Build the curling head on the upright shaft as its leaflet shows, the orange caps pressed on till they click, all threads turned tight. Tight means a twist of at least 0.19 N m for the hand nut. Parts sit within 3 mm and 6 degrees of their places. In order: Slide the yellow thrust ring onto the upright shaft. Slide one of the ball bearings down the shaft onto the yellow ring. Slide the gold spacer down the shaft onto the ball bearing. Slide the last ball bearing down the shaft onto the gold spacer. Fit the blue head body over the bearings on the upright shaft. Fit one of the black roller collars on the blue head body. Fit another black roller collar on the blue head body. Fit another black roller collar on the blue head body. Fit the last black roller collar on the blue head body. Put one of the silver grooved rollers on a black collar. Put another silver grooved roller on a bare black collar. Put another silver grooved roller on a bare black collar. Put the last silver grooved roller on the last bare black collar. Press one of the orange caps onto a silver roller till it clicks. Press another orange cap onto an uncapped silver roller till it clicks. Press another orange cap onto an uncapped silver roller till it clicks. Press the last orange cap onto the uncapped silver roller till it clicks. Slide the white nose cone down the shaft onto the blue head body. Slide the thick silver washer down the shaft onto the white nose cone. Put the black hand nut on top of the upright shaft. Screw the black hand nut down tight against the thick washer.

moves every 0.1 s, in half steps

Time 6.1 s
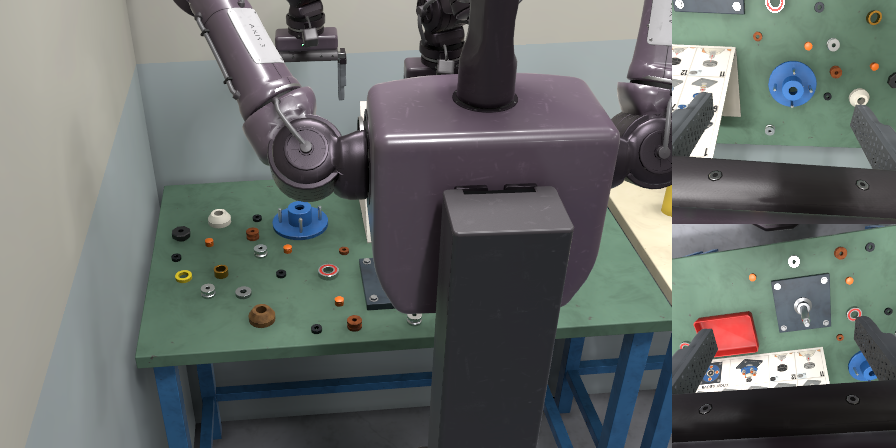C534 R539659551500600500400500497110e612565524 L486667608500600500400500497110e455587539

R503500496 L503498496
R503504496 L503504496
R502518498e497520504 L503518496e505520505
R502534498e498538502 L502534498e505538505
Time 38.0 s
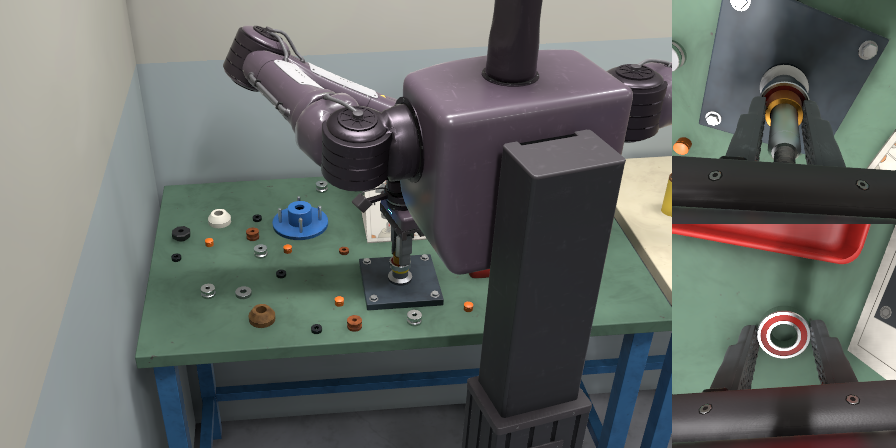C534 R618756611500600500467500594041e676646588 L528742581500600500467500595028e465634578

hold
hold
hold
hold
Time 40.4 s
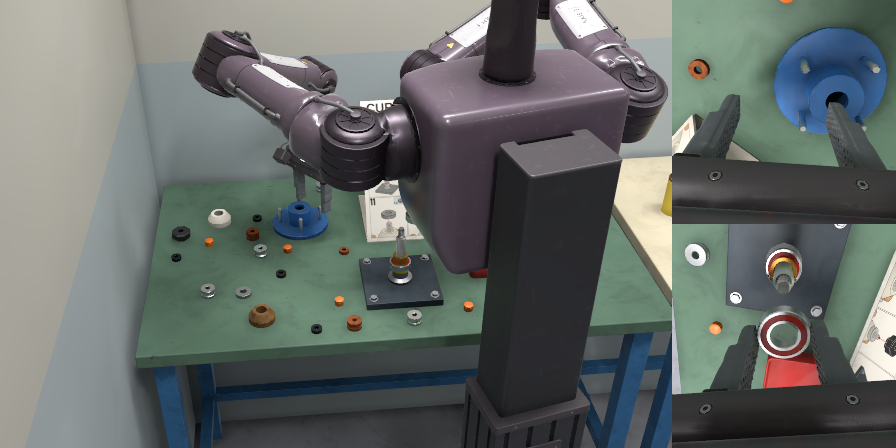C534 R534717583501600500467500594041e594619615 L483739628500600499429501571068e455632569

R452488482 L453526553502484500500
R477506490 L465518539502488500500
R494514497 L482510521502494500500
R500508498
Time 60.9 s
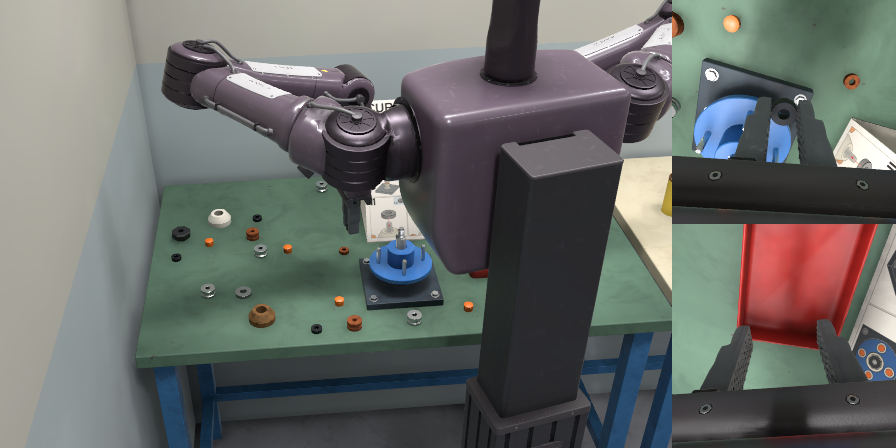C534 R590733598500600500467500594051e656633607 L507725586500600500473499596020e445629557

L599464488498520500500e566458567
L602474486500518500500e574478569
L602486486500518498500e583488566
L589498486500516498500e583480554
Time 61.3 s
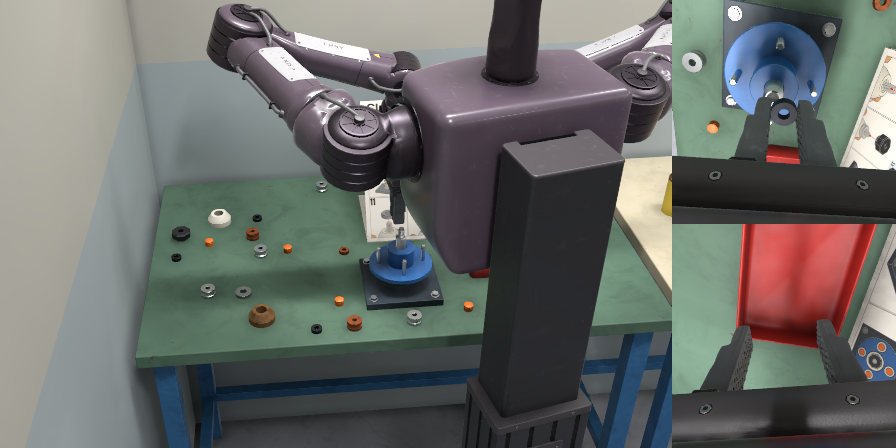C534 R591733598500600500467500594051e656633607 L529719583500600500488500599020e462622573

L566510490500510498500e569484537
L540524492500506498500
L515534496
L501530496500500500500
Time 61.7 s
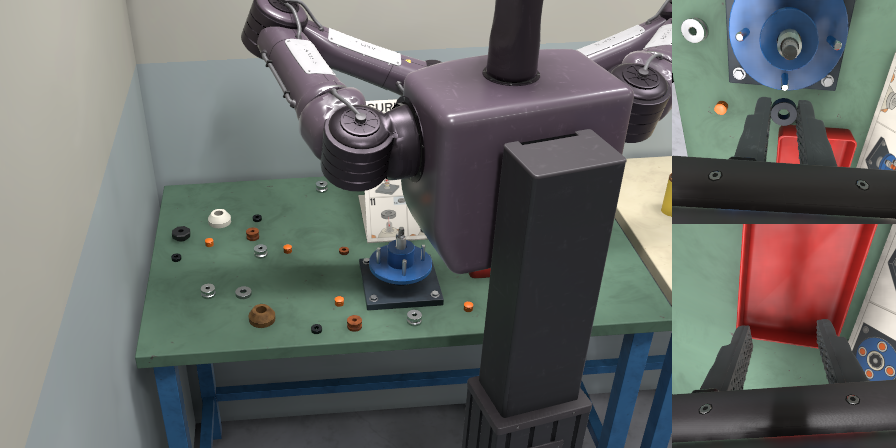C534 R591733598500600500467500594051e656633607 L539724582500600500493500600020e473622579

L498512498
hold
hold
hold
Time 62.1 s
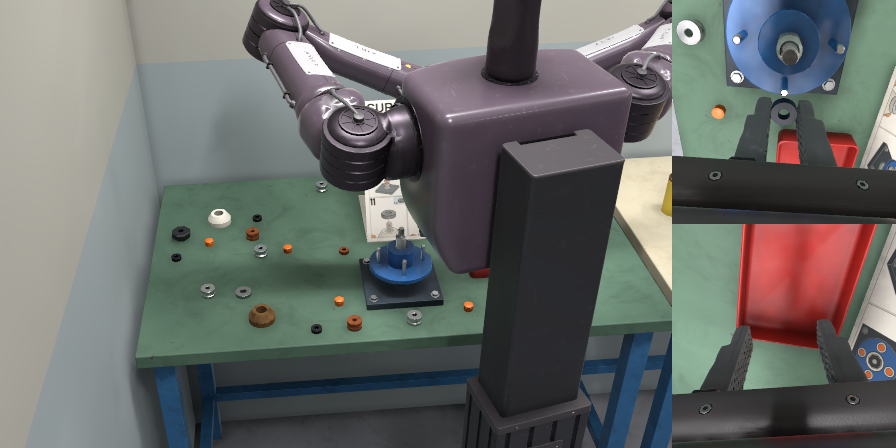C534 R591733598500600500467500594051e656633607 L539726582500600500493500600020e474623580

hold
hold
L496498497
hold
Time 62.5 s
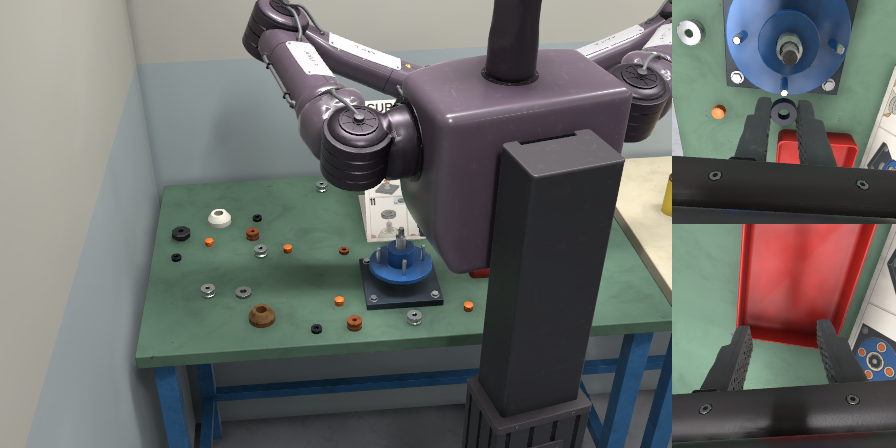C534 R591733598500600500467500594051e656633607 L539726582500600500493500600020e474623580

hold
hold
L498520498
L498542498
L498540498
